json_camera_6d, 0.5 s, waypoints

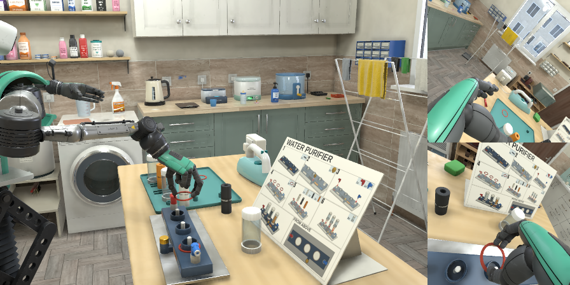R -88 144 1163, 3 95 32, 99 2 -16, 41, tips 15 19 124, 24 73 125, 6 76 125, -10 42 57, -22 42 51. L -526 -206 1693, 80 38 -47, -55 14 -82, 96, tips 15 12 123, 21 -106 124, 4 -106 125, -13 -107 122, -28 -104 102. Base. Camera 570, -2 -97 -24
{"right": {"position": [-0.088, 0.144, 1.163], "rotation": [0.156, -0.320, 0.934, 0.987, 0.024, -0.156], "gripper": 0.041, "thumb": [0.015, 0.019, 0.124], "index": [0.024, 0.073, 0.125], "middle": [0.006, 0.076, 0.125], "ring": [-0.010, 0.042, 0.057], "little": [-0.022, 0.042, 0.051]}, "left": {"position": [-0.526, -0.206, 1.693], "rotation": [0.251, -0.913, -0.320, -0.549, 0.138, -0.824], "gripper": 0.096, "thumb": [0.015, 0.012, 0.123], "index": [0.021, -0.106, 0.124], "middle": [0.004, -0.106, 0.125], "ring": [-0.013, -0.107, 0.122], "little": [-0.028, -0.104, 0.102]}, "base": [0.000, 0.000, 0.000]}

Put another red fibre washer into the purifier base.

{"right": {"position": [-0.085, 0.210, 1.134], "rotation": [0.213, -0.248, 0.945, 0.977, 0.033, -0.211], "gripper": 0.026, "thumb": [0.015, 0.029, 0.122], "index": [0.023, 0.070, 0.124], "middle": [0.006, 0.071, 0.124], "ring": [-0.011, 0.042, 0.056], "little": [-0.021, 0.042, 0.051]}, "left": {"position": [-0.526, -0.206, 1.694], "rotation": [0.252, -0.913, -0.320, -0.549, 0.138, -0.825], "gripper": 0.096, "thumb": [0.015, 0.012, 0.123], "index": [0.021, -0.106, 0.124], "middle": [0.004, -0.106, 0.125], "ring": [-0.013, -0.107, 0.122], "little": [-0.028, -0.104, 0.102]}, "base": [0.000, 0.000, 0.000]}
